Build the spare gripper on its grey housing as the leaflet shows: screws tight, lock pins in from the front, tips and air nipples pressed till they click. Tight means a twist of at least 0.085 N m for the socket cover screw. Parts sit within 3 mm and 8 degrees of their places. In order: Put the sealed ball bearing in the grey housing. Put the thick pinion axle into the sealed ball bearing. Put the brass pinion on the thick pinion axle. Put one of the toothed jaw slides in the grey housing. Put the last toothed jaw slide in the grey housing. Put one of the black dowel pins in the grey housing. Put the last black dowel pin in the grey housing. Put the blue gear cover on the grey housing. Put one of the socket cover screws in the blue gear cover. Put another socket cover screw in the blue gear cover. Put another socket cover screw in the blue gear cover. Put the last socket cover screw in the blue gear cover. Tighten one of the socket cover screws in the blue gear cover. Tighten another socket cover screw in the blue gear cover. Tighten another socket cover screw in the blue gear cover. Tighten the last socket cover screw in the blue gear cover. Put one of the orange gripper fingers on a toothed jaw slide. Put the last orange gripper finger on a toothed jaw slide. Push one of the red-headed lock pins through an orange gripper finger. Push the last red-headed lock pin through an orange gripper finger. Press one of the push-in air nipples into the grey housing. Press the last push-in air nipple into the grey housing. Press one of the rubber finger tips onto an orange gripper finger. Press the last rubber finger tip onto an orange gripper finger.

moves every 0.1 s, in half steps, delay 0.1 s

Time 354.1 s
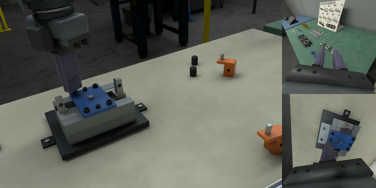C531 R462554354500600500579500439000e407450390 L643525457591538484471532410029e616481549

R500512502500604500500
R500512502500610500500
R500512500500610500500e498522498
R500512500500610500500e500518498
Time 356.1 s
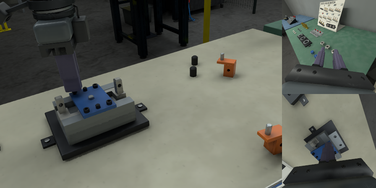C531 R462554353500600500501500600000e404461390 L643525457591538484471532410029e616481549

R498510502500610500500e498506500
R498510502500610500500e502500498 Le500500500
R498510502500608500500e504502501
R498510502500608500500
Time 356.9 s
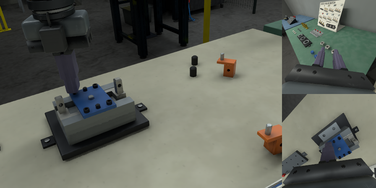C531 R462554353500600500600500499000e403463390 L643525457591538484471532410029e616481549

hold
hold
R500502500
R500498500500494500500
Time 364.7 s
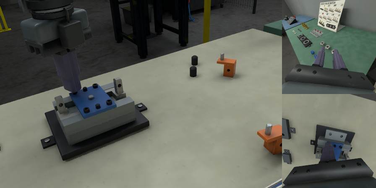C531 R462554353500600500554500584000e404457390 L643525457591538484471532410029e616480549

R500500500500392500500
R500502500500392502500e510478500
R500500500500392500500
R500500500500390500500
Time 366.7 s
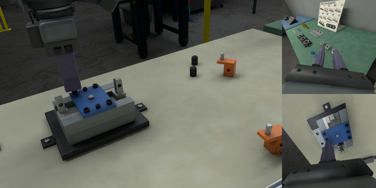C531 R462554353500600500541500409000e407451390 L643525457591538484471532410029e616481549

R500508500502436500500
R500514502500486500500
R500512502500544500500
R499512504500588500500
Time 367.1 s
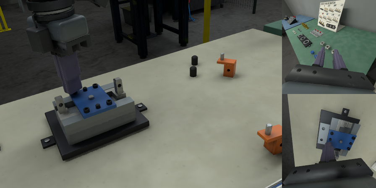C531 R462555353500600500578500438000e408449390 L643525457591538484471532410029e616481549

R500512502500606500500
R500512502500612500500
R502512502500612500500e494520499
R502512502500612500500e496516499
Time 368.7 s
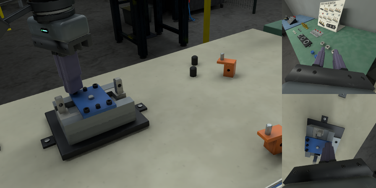C531 R462555354500600501426500567000e404461390 L643525457591538484471532410029e616480549

R498510500500610500500e500506500
R498510500500612502500e502500498
R496510499500612502500e498506500
R496510501500612500500e502502500
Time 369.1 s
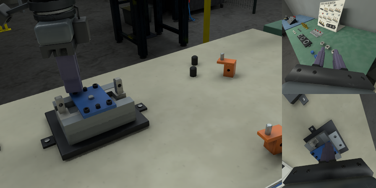C531 R462555354500600500500500600000e404460390 L643525457591538484471532410029e616480549

R496510501500612500500e500502500 Le500498500
R498510502500612500500e498506500
R498510502500610500500e498504500
R498510502500612500500e502504500 Le500504502
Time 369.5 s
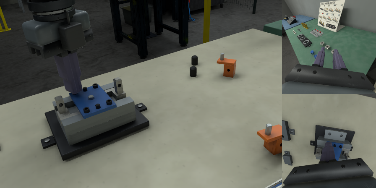C531 R462555353500600500573500568000e404460390 L643525457591538484471532410029e616480549

R498510502500612500500e500514502
R498510502500604500500e498518502
R500510502500566500500
hold
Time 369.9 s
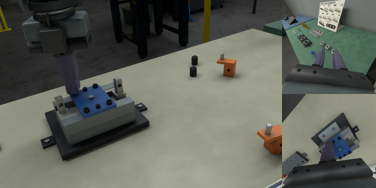C531 R462555353500600500600500494000e403461390 L643525457591538484471532410029e616481549

hold
hold
R498502500
R498498500500494500500
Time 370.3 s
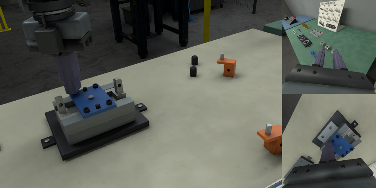C531 R462555353500600500599500484000e403462390 L643525457591538484471532410029e616481549

R498496500500460500500
R500496500500422500500
R500498498500404500500e508486499
R500500500500402500500
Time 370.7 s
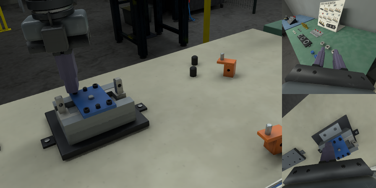C531 R462554353500600500597500524000e403461390 L643525457591538484471532410029e616481549

R500500500500402500500
R500500500500400500500e508482499
R500500500500400500500
R502498500500402500500
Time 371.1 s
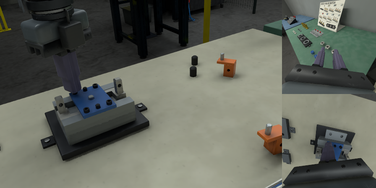C531 R462554353500600500554500584000e404458390 L643525457591538484471532410029e616481549

R500500500500402500500
R500500500500400500500e510480500
R500502500500400500500
R500500500500402500500
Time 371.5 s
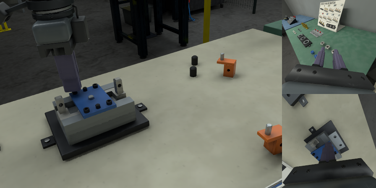C531 R462554353500600500482500598000e406454390 L643525457591538484471532410029e616481549

R500500500500402500500e502494500
R500500500500400500500
R500500500500400500500e500498500
R500500500498402500500e494504501
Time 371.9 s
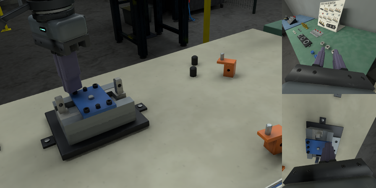C531 R462554353500600500420500560000e407452390 L643525457591538484471532410029e616481549

R498500500500402500500
R500500500500400500500e498504500
R502500498500400500500
R498504500500408500500
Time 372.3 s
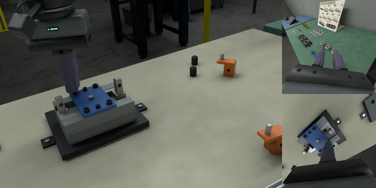C531 R462554353500600500401500488000e407452390 L643525457591538484471532410029e616481549

R500508502500442500500
R500512502500488500500e494518499
R502512502500540500500e490532498
R502512502500580500500e492530499
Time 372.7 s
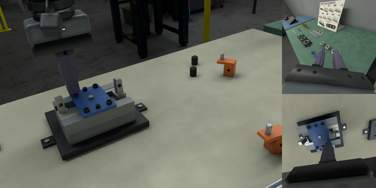C531 R462555353500600500408500460000e407453390 L643525457591538484471532410029e616481549

R502512502500598500500e494522499
R502512502500602500500e496512499
R502512502500602498500e498512500
R502512500500602500500e496516499
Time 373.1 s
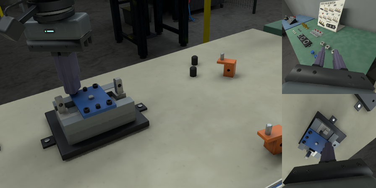C531 R462555354500600500405500530000e405456390 L643525457591538484471532410029e616480549

R502512500500602500500e498520500
R500512500500602500500e492520501
R500512500498602500500e496520501 Le500498500
R500512500498602500500e496520501
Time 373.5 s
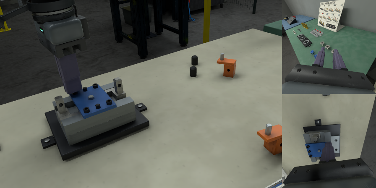C531 R462555354500600500451500587000e404459390 L643525457591538484471532410029e616481550

R500512498500602500500e500504498
R500510498500600500500e500502498
R500510498500600500500e500508500
R498510498500602500500e500502500
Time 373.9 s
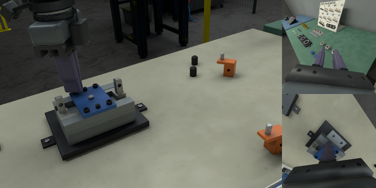C531 R462555354500600500523500597000e404460390 L643525457591538484471532410029e616480549

R498510498498604500500e498500500
R498510498498602502500 Le500500500
R498510500500602502500e500504498
R498510500500602500500e502500500
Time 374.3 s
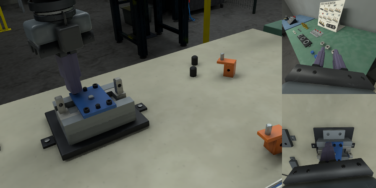C531 R462555354500600500584500554000e404461390 L643525457591538484471532410029e616480549

R498510500500602500500e496510499
R496510499500594500500e496516501
R496510499500560500500
hold
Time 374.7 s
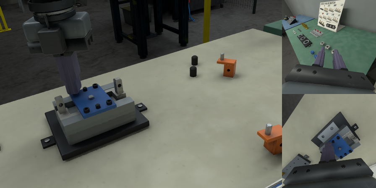C531 R462555354500600500599500489000e404462390 L643525457591538484471532410029e616481549

hold
hold
R496504499500502502500
R496498499500496502500
R496496499500456500500
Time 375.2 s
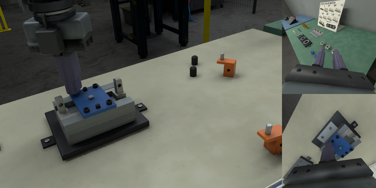C531 R462555354500600500599500485000e403462390 L643525457591538484471532410029e616481549

R498496500500414500500
R500498498500396500500e506484499
R502500498500392500500
R500500500500392500500e502478500
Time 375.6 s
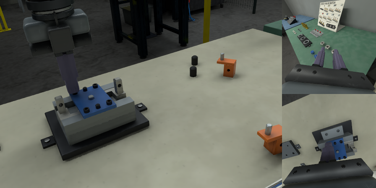C531 R462554353500600500588500547000e404460390 L643525457591538484471532410029e616481549

R500500502500392500500
R500500500500390500500
R502500500500392500500
R500500500500392500500e504480501
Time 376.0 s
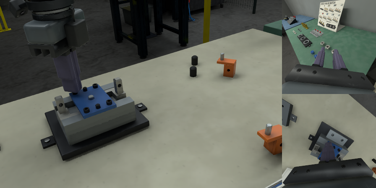C531 R462554353500600500526500597000e405456390 L643525457591538484471532410029e616481549

R498500500500392500500
R500500500500392500500
R502500500500390500500
R500500500500390500500
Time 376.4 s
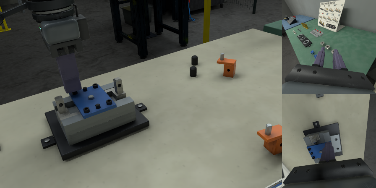C531 R462555353500600500446500584000e406453390 L643525457591538484471532410029e616481549

R500500500500392500500e498504500
R500500500500392500500
R500500500500392500500
R500500500500390500500e500500500
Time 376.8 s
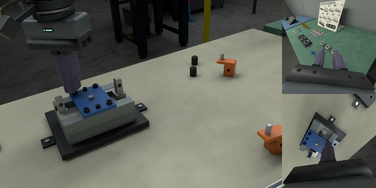C531 R462554353500600500402500518000e407452390 L643525457591538484471532410029e616481549

R500500500500392500500
R500500500500392500500e498506500
R500500500500392498500
R498502500500392500500e494504501
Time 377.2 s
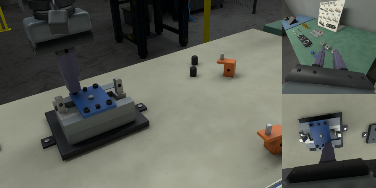C531 R462554353500600500420500440000e407452390 L643525457591538484471532410029e616481549

R500500500500392500500
R500500500500390500500e500502500
R502500498500390500500
R500502500500392500500e500498500
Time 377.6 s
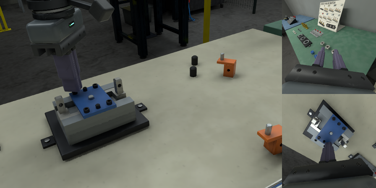C531 R462554353500600500490500400000e406452390 L643525457591538484471532410029e616481549

R500500500500392500500e498504500
R498500500500392500500
R500502500500398500500
R502506502500436500500
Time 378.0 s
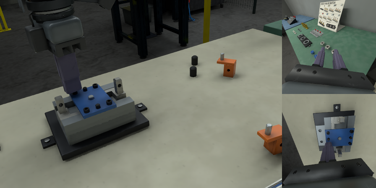C531 R462555353500600500566500425000e406452390 L643525457591538484471532410029e616481549

R502512502500486500500
R500512502500542500500
R500512502500586500500
R500512502502606500500
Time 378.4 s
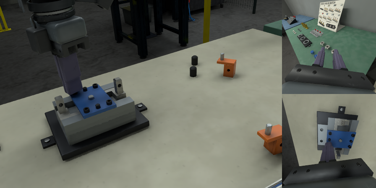C531 R462555353500600500563500423000e407452390 L643525457591538484471532410029e616481549

R500512502500610500500
R500512502500610500500
R500512502500610500500e496516499
R500512502500608500500e498508500
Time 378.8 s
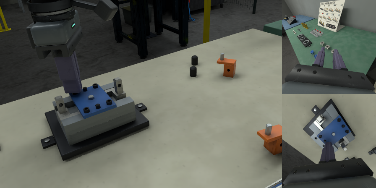C531 R462555354500600500487500401000e405456390 L643525457591538484471532410029e616481549

R500512500500608500500e496514499
R500512500500610500500e496520499
R500510500500610500500e498518500
R500510500500610500500
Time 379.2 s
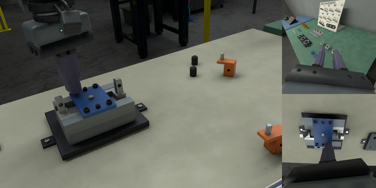C531 R462555354500600500420500441000e405458390 L643525457591538484471532410029e616480549

R500510500500610500500
R500510500500610500500e500510502
R500510500500610502500e502502498
R498510500500608502500e498504498
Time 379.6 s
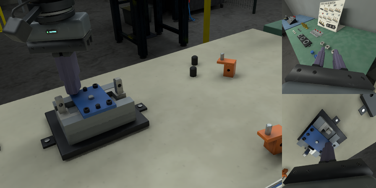C531 R462555354500600501402500518000e404461390 L643525457591538484471532410029e616481549

R498510500500608500500e498498500
R498510500500610500500e498502500
R498510500500610502500e498510498
R498510500500610502500e500504498
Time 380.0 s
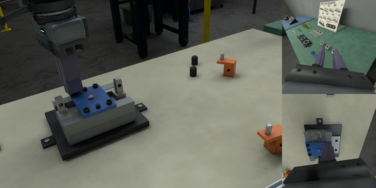C531 R462555354500600500445500583000e404460390 L643525457591538484471532410029e616480549

R498510500500610502500e498504498
R498510500500610500500e498500500
R498512502500602500500e500500500
R498518502500564502500
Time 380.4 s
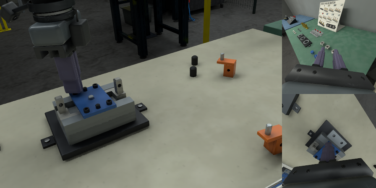C531 R462555354501600500522500597000e404460390 L643525457591538484471532410029e616481549

R497524504500524502500
R499530506
R499536506500510500500
R499536506500548500500
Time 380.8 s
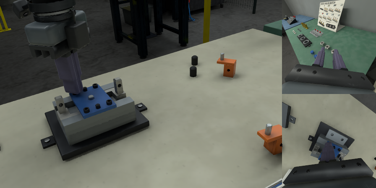C531 R462555353500600500540500591000e404460390 L642525457591538484471531410029e616480549

R499536506500588500500
R499536506500606500500e498528502
R499536506500612500500e500526500
R499536508500614500500e500526498
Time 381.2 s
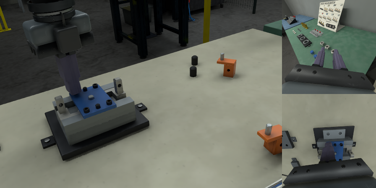C531 R462555353500600500587500550000e403463390 L642525456591538484471531410029e616481549

R501536506500604500500
R501536506500566500500
R501536506500526500500
hold
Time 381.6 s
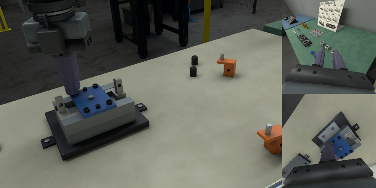C531 R462555354500600500600500493000e403465390 L642525457591538484471531410029e616481549

R501536506500504500500
hold
hold
R502524502
R502512500e502498502
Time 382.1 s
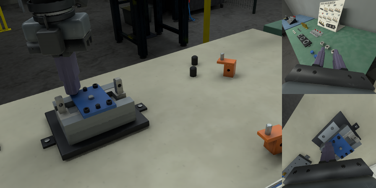C531 R462555354500600500600500492000e403465390 L642525457591538484471531410029e616481549

R500504500e502484500
R500498498500494500500e502484498
R500496498500456500500e498486498
R502496500498414498500e504468501
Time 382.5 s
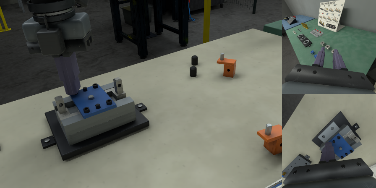C531 R462555354499600500600501494000e404463390 L643525457591538484471532410029e616481550

R500500500500394500500
R500500498500392500500
R500500500500392500500e504480501
R500500500500398500500
